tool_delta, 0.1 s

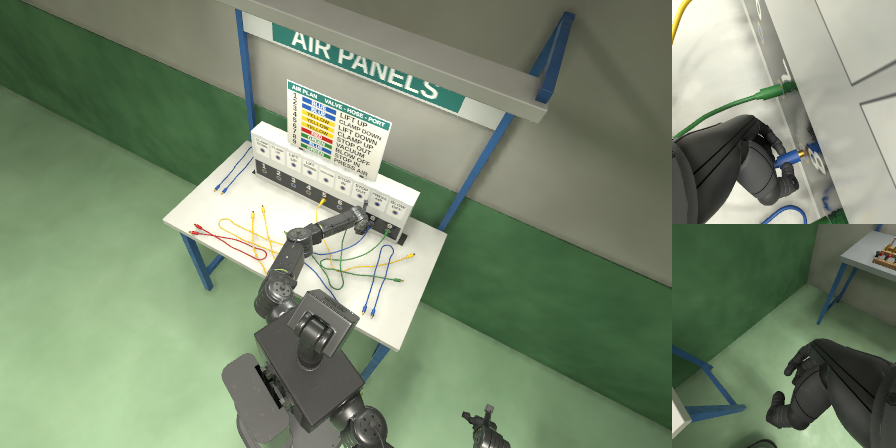R 524 1160 155, -29 78 55, 90 42 -13, 14, tips 14 21 90, 14 58 92, 5 37 62, -8 34 56, -18 33 50. L 297 1344 951, 80 58 14, 59 -75 -31, 4, tips 15 -27 90, 15 -51 91, 6 -37 58, -8 -33 52, -18 -33 47. Base. Camera 2212, 8 81 58, 99 -10 0

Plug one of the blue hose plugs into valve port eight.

R500500500500500500499i500500500m500500500l500500499 L488500496500500500505t500503500i500495500m500500502r500500503l500500500 B500500500
